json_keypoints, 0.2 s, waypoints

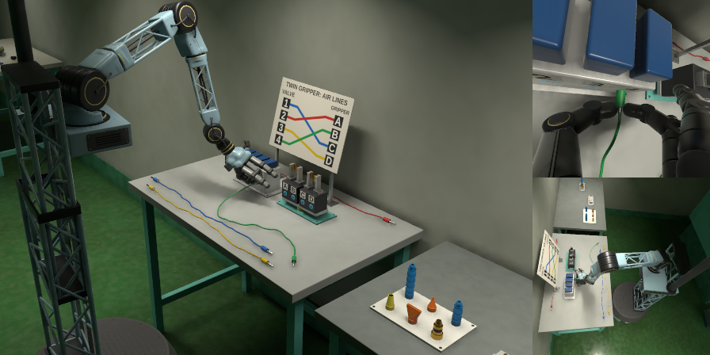R 733 18 64, 52 -32 -79, 13 -89 44, 8, tips 0 -18 159, 30 94 177, 0 13 161, -30 95 177. Base. Camera -448 -1943 1116, 48 77 -41, 85 -53 0
{"arm": {"points": [670.5, 56.4, 158.9, 731.2, 30.3, 57.8, 734.7, 5.9, 69.9], "thumb": [0.0, -18.1, 159.0], "index": [30.3, 94.2, 176.6], "middle": [0.0, 12.7, 160.6], "ring": [-30.3, 94.7, 176.6]}, "base": [0.0, 0.0, 0.000]}

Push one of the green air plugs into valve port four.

{"arm": {"points": [669.9, 57.0, 158.8, 730.2, 32.3, 56.9, 734.1, 5.2, 70.4], "thumb": [0.0, -20.3, 158.8], "index": [30.3, 94.1, 176.7], "middle": [0.0, 14.0, 160.9], "ring": [-30.3, 95.3, 176.5]}, "base": [-0.2, 0.0, 0.000]}
